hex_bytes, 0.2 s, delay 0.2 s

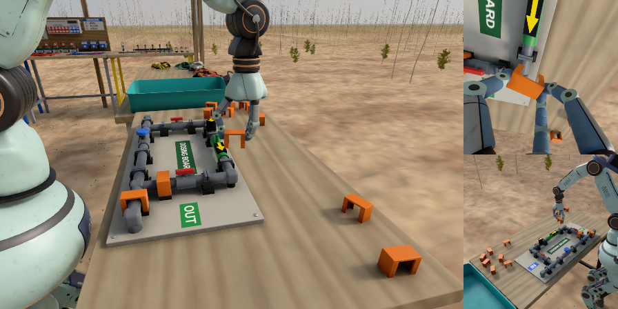R 32 243 619, 0 100 0, 100 -1 -3, 29, tips 0 -56 146, 5 4 147, -5 4 147. Base. Camera 1197, 0 43 90, 100 1 0

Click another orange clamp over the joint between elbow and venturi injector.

8477CC8B77F87F474FABA800800800800800800800800800800800800
